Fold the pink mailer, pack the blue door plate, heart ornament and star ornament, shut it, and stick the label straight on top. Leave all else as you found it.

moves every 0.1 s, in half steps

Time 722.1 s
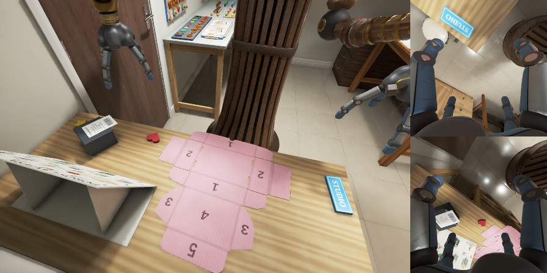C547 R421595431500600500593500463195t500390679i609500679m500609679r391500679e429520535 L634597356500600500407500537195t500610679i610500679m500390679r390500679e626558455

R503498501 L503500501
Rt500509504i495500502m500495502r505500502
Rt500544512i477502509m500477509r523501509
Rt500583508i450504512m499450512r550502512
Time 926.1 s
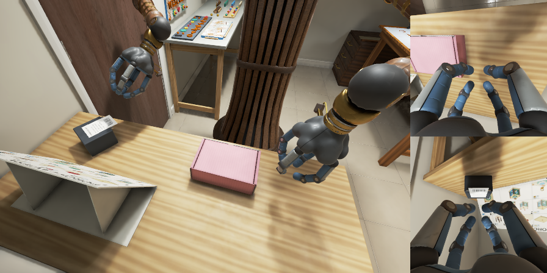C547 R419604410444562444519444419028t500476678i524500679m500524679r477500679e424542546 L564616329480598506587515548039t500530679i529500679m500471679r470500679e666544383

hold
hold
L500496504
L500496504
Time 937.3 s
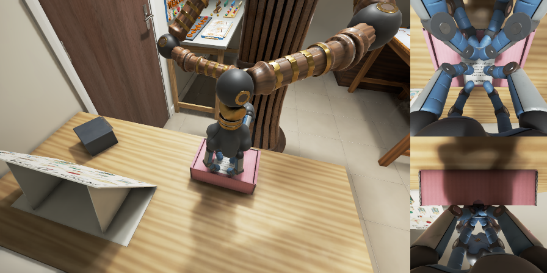C547 R523625358474540412559435452004t500488678i512498678m500511679r488500679e458589481 L517627340501600500588499548038t500529678i529500679m500471679r471500679e609540386

Rt500498500i502501500m500501500r499500500
Rt500498499i503501499m500502499r498500499
Rt500495499i506502499m500507499r494500499
Rt500487500i513503500m500513500r488500500 Lm499497501
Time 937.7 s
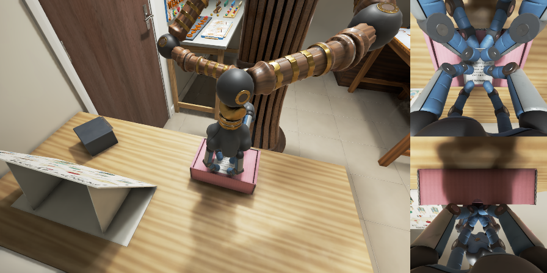C547 R523625358474540412559435453009t500484678i514497678m500513678r486499678e458589481 L517627340500600500588500548038t500529679i529501679m500471679r471500679e610540386

Rt500480500i521503501m500517501r483500501 Li503499501
R498500505501502502500t500477500i526502502m500516501r485500501 Lr499499501
Rt500479501i525500503 Lt500505501m499497501r498499501
Rt500483502i523498504 Lm499497501
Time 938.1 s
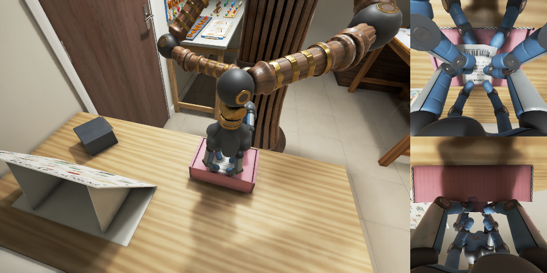C547 R524624358475540412559435453041t500469676i527503675m500530678r470500678e458589481 L517628340500600500588500548038t500529679i531500679m500471679r472500678e610540386

Rt500489502i514496503m500499500r501501499 Lr496500501
Rt500502500i496496499m500489496r513501495 Lr495500502
Rt500513496i480495492m500476488r525500488 Lm499496502
R494510505t500522491i468495484m500467480r534500480 Li500500501r494500502
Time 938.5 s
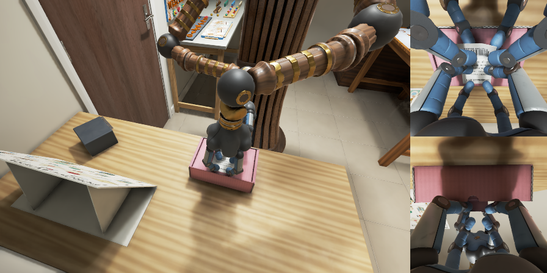C547 R524624358474541412559435452032t500469675i525504673m500521674r479500674e458589481 L517628340499600500588500548040t500530679i531500679m500471678r473500678e610540386

R497504504i476496487m500477485r523500485
R502498504t500511495i487497494m500492497r508501497
R505494506t500504499i495495499m498503504r498504504 Lt500502501r494500502
R505490506t500500501i501494502m498508507r493505506 Li500499500m499495502
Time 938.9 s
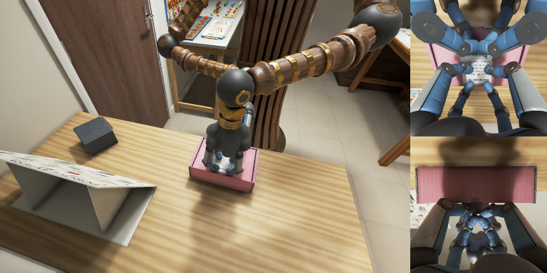C547 R523624358474540412559435452012t500476674i516503671m502507667r492496668e458589481 L517628340500600500588500547040t500531679i531500679m500471678r472500678e610540386

R504490507t500499502i503495503m498509507r492504506 Lt500501501m499495503r494500503
R504490507t500499501i505498503m499508506r492502505 Lr494500503
R502488508m500506504r494501504 Li499500500m499494503
R501486511t500501500i504502502m500505503r495500503 Lr493500503
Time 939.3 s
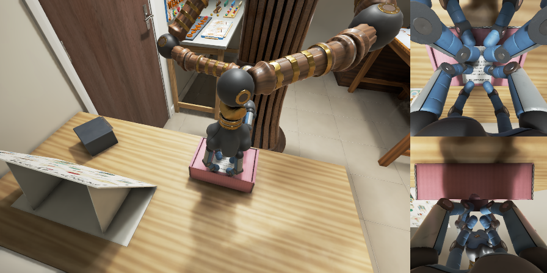C547 R524622359474540412559435453027t500471678i520498675m500518675r483500675e458589481 L517628340499600500588500548040t500531679i531500679m500471678r471500678e610540386

R504484516504502500500t500501500i504503502r496500502e495492494 Lt500501501i499500500
R507482528508502498500t500501500i504504502m500503502r497500502
R507480537510500497500i503500502 Lt500501501m498493503
R491474540517498494500 Lt500501501m497493503
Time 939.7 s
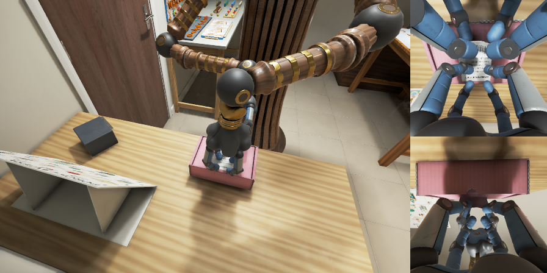C547 R525620362475544414558436450037t500465681i525501677m500521677r478500677e456587482 L517627341500600500588500548039t500530679i530500679m501471679r471501679e610540386

R468468539522498491500 Lt500501501m497493503r493499503
R442460541525498487500 Lm499498501r498499501
R422454542528496484500e427438546 Lm501503499r504500499
R412456534529494483500t500502499i504500501m500508501r492500501e422422544 L506514499t500504502m501505498r505500498
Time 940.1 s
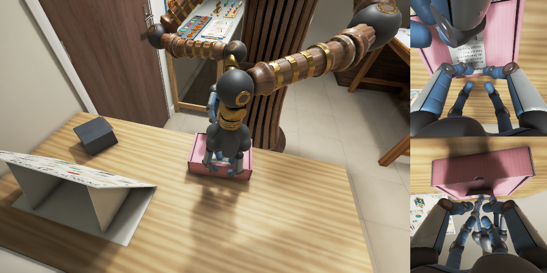C547 R513613371483560422554439442032t500470679i526500678m500522678r478500678e444579490 L517628340500600501588499548042t500528678i529500678m499466681r466500681e609540386

R411464519529494483500t500496500i508500501m500512501r488500501e429418536 L505504502m501504498
R409466506530494480500 L508494507t500505502r502500499
R408464500530494480500 L511484517
R410464499531494482500 L513484529
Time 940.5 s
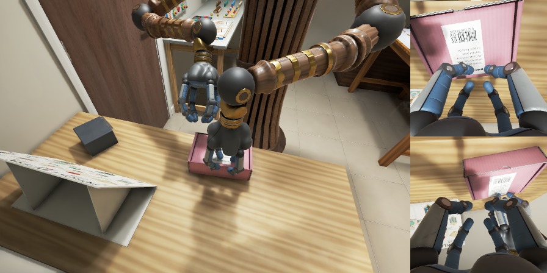C547 R496607373494575434549444433046t500467679i532500679m500532679r468500678e431561498 L518627341500600500588500548041t500531680i529500679m500470679r469500679e612540385

R411466498529494483500 L515494537t500499500
R412470495530494485500 L512510528t500498499
R420474493529496485500e479428481 L505518511e491506505
R453484495518498491500 L501518502
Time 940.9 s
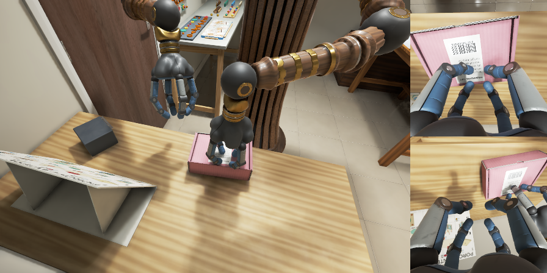C547 R477601373507587452546455424047t500467679i534500679m500534679r466500679e424544498 L520627347500600499588500548041t500531680i529500679m500470679r470500679e617541384

R486494498 L502514504
hold
L505508504t500499500
L504496507
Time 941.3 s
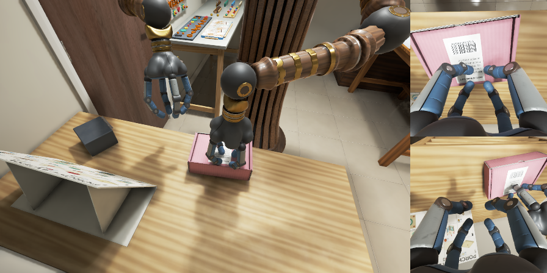C547 R473600372510590457545457422047t500467679i534500679m500534679r466500679e423542498 L520628347500600499588501548039t500530679i529500679m500471678r470501678e617541384

L505486515m500499501r500499501
L511484530
L515490542r501500500
L515506533
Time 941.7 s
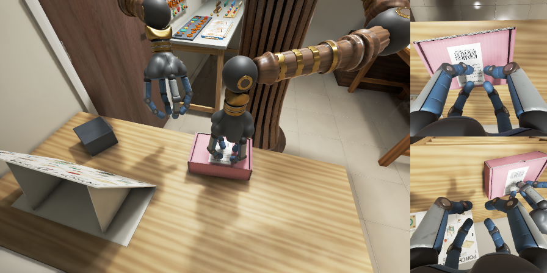C547 R473600372510590457545457422047t500467679i534500679m500534679r466500679e423542498 L521626352500600499588501548040t500529679i530500679m500470679r470500679e621542383

L507516514
L502518504e488504504
L501514502
L504514503
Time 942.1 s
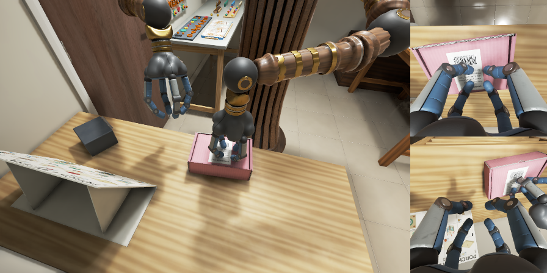C547 R473600372510590457545457422047t500467679i534500679m500534679r466500679e423542498 L522628354500600499588501548038t500529679i530500679m501471678r471501679e622542383

L504510503r499499500
L504492503m499499501
L506472504t500503500i503500500m499496501r496499501
L518452500504500503500t500508500i508500500m500491500r492499500
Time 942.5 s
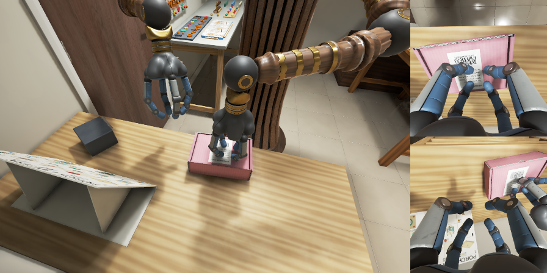C547 R473600372510590457545457422047t500467679i534500679m500534679r466500679e423542498 L522626354500600499588500548040t500530679i530500679m500470679r470500679e622542383

L534444501504500507500t500513500i513500500m500487500r487500500
L555446499504500512500t500512500i513500500m500488500r488500500e576488486
L573450499505500515500e597492489
L586450497505500515500i504500500
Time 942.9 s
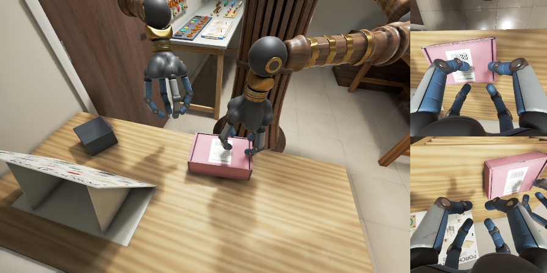C547 R473600372510590457545457422047t500467679i534500679m500534679r466500679e423542498 L532614354492600502588506548067t500544679i544500679m500457679r457500679e639539380

L592452496505500515500
L599456497505500515500
L604458497507500514500e612506517
L607458495506500512500e610502522
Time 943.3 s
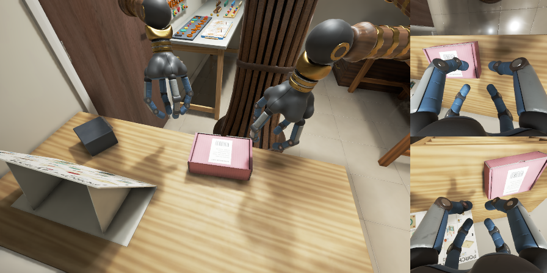C547 R473600372510590457545457422047t500467679i534500679m500534679r466500679e423542498 L553605353480598505586515548069t500544679i545500679m500455679r456500679e666541382

L601462496505500511500e599506528
L564478499504500507500e556504518
hold
hold
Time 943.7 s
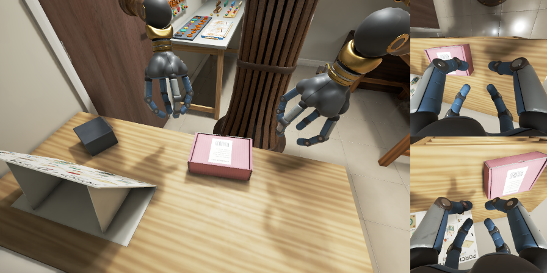C547 R474600372509590457545457422047t500467679i534500679m500534679r466500679e423542498 L566599352474596507585519549069t500544679i545500679m500455679r455500679e680541386

hold
hold
hold
R505496502 L505500502
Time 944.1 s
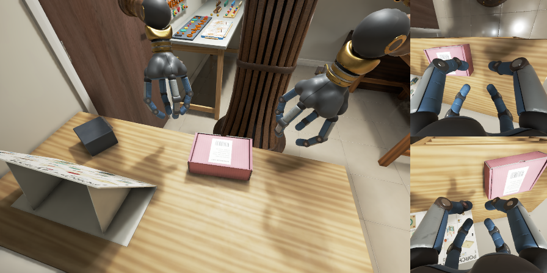C547 R473600372510590457545457422047t500467679i534500679m500534679r466500679e423542498 L566600352475597507585518549069t500544679i545500679m500455679r455500679e680541386

R506494504
L504500500
hold
hold
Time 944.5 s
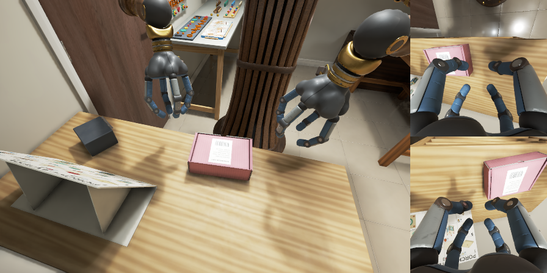C547 R474599372510590457545457422047t500467679i534500679m500534679r466500679e423542498 L566600352475597507585518549069t500544679i545500679m500455679r456500679e680541386

hold
L463514510499496494500t500494500i495500500m500506500r505500500
L426530518497494490500t500489500i489500500m500511500r511500500
L409536519496492488500t500487500i488500500m500513500r512500500e399496473
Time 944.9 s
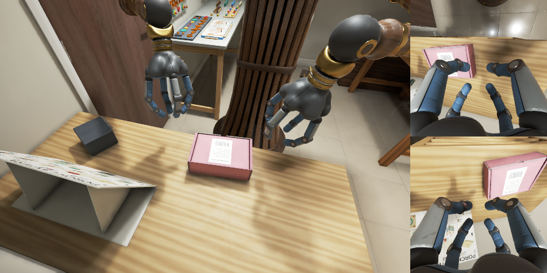C547 R474599373509590457545457421047t500467679i534500679m500534679r466500679e423542498 L559603353479597506585515550059t500539679i540500679m500460679r460500679e672542384

L412534518495490487500t500498499i498500499m500503499r502500499
L417532518495490487500t500492496i488500495m500512495r512500495
L421530518496492488500t500497500i497500500m500503500r503500500
L423530517496492488500t500498501m500503501e397498496
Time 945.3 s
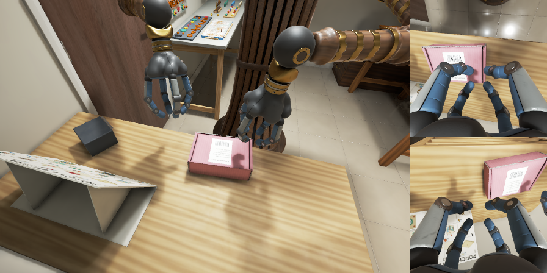C547 R474599372510590457545457422047t500467679i534500679m500534679r466500679e423542498 L538612357490599503582507557039t500530678i530500677m500471678r470500678e650541380

L427530515496492488500t500502502i502500502m500497502r498500502e397496501
L429528511495494491500t500492496i487500494m500513494r513500494e402498505
L435526509496498493500t500499500i498500500m500501500r502500500e411500510
R503498501 L441524508497500495500t500496499i494500498m500506498r506500498e417502513
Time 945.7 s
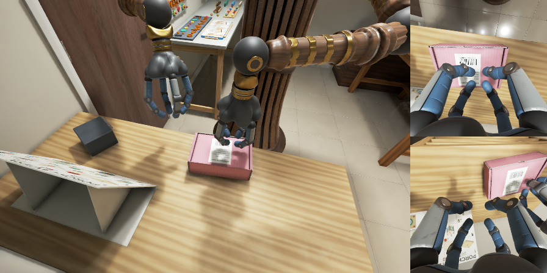C547 R474600372510590457545457422047t500467679i534500679m500534679r466500679e423542498 L523618359497600501580502559032t500527677i525500677m500475677r475500677e629540381

L449524506497500495500t500493497i490500495m500510495r510500495e422502515
L466528504498500496500t500503501i504500502m500496502r496500502
L482530500499500498500
L497528499
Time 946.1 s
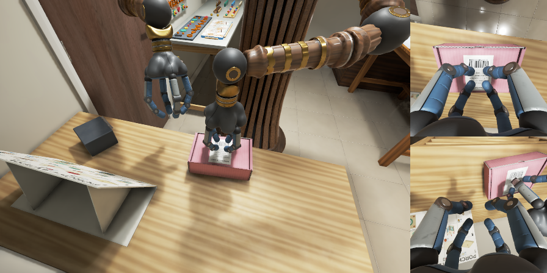C547 R474600372510590457545457422047t500467679i534500679m500534679r466500679e423542498 L516625359501600501580499559036t500529678i528500678m500473678r473500678e617541384

L503524501
L503520501498500501500
L501516502m500499500
L502514504
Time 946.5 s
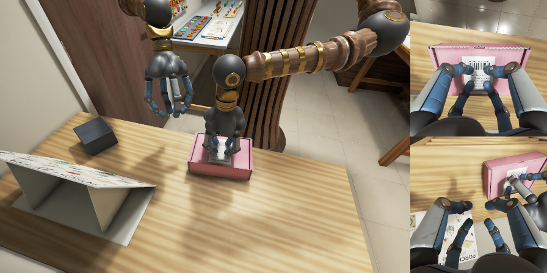C547 R474599373510590457545457422047t500467679i534500679m500534679r466500679e423542497 L516628359500600499580500560038t500530678i529500679m500472678r471501678e616543385

Lm500498501
L503510505m500497501
L503504505m500497502
L504490507r499499502
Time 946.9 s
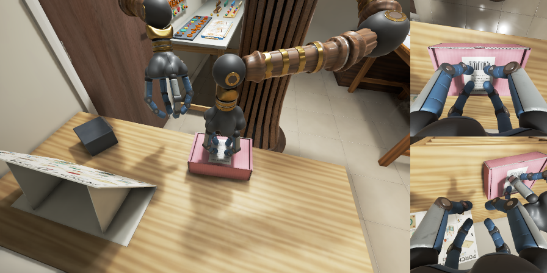C547 R474600372510590457545457422047t500467679i534500679m500534679r466500679e423542497 L516628359500600499580500559039t500530678i529500679m500471678r471500678e616544385

L505478513m500496502
L506480524m500499500e503490496
L507492532r500500499
L506508524m500501499r501500499
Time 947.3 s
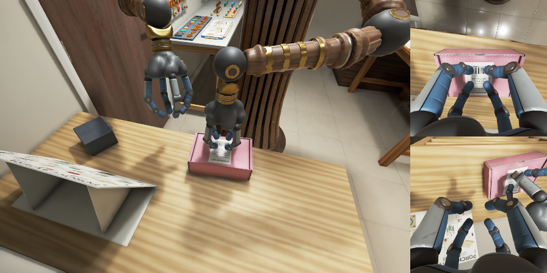C547 R474599373510590457545457422047t500467679i534500679m500534679r466500679e423542498 L516626364500600500580500559041t500530678i529500679m500470679r470500679e618542384

L504520512
L504520503
L503516501
L504514503r499500501
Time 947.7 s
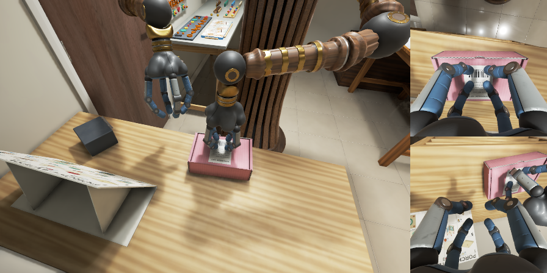C547 R474599373510590457545457422047t500467679i534500679m500534679r466500679e423542498 L516628364500600499580500559039t500530678i529500679m501471678r472501678e618544385

L504510503m499499501
L504492503t500498500i497500499m499501500r501499500
L505472502t500497499i495500498m499503499r503499499
L516452501502500504500t500502499i500500499m500499499r499500499e521480489
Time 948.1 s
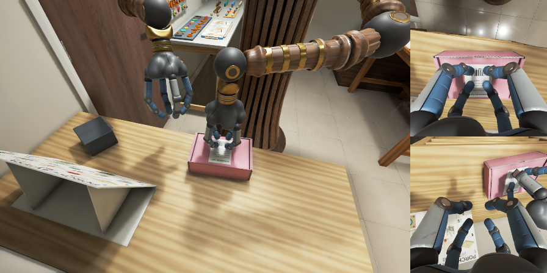C547 R474600372510590457545457422047t500467679i534500679m500534679r466500679e423542497 L517625364500600500580500559036t500528678i526500677m500472678r473500678e619544384

L531442504502500508500t500511501i511500501m500490501r490500501e548480484
L554444504502500513500t500516501i518500501m500484501r483500501e575490484
L572450504503500514500i515500501m500486501r485500501e597502489
L587452503504500516500e614506494
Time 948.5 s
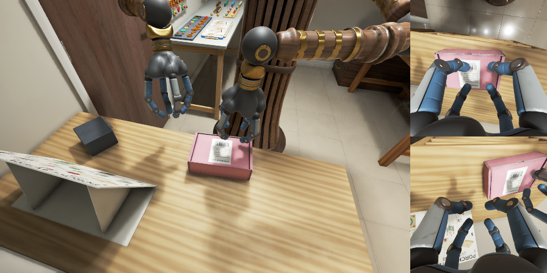C547 R474599372510590457545457422047t500467679i534500679m500534679r466500679e423542498 L529613365490600500580508559066t500544679i543500678m500457678r457500679e636541381

L597454505505500515500t500502500e622508501
L601454505505500515500e623508509
L606458505505500513500e624510518
L608460505504500512500e621510526
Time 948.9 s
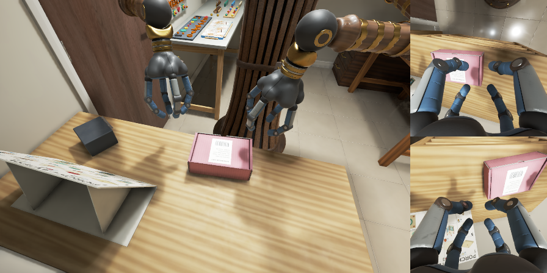C547 R474600372510590457545457422047t500467679i534500679m500534679r466500679e423542498 L550604366479598503579515560069t500545679i544500679m500455679r455500679e664543383

L602464506504500512500e610510531
L564476503502502508500
L523492502
hold
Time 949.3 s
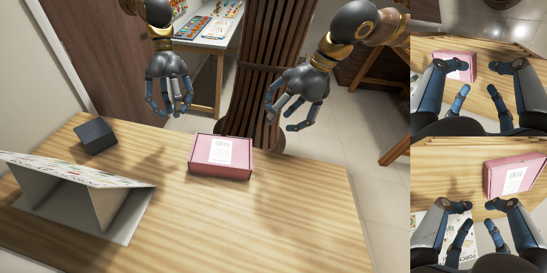C547 R474599373510590457545457422047t500467679i534500679m500534679r466500679e423542498 L561600366474596504578519559069t500545679i544500679m500455679r455500679e681544387

hold
hold
hold
hold
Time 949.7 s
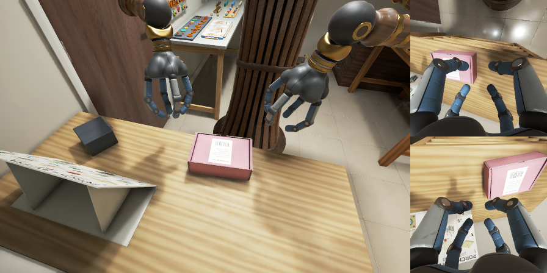C547 R474600372510590457545457422047t500467679i534500679m500534679r466500679e423542498 L561600366474597504578518559069t500545679i544500679m500455679r455500679e680544387

hold
hold
hold
hold
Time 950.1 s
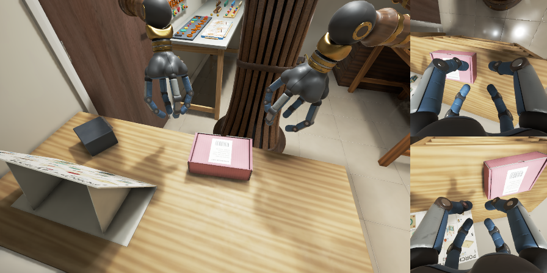C547 R474600372510590457545457422047t500467679i534500679m500534679r466500679e423542498 L561600366475597504578518559069t500545679i544500679m500455679r455500679e680544387

hold
hold
hold
hold
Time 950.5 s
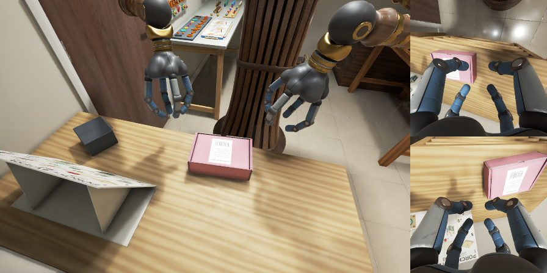C547 R474600372510590457545457422047t500467679i534500679m500534679r466500679e423542498 L561600366475597504578518559069t500545679i544500679m500455679r455500679e680544387

done
